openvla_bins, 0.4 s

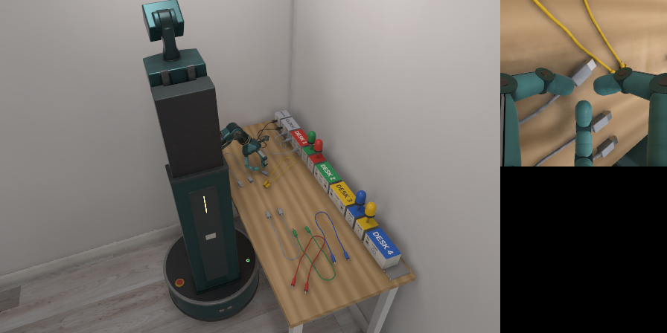R 59 8 1868, 47 86 18, -35 37 -86, 24, tips 0 -20 136, 18 10 136, -17 10 136. Base. Camera 1287, -4 -74 -67

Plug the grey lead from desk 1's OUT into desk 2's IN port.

133 142 138 127 129 128 41 128 128 128 128 128 128 128 128 128 128 128 128
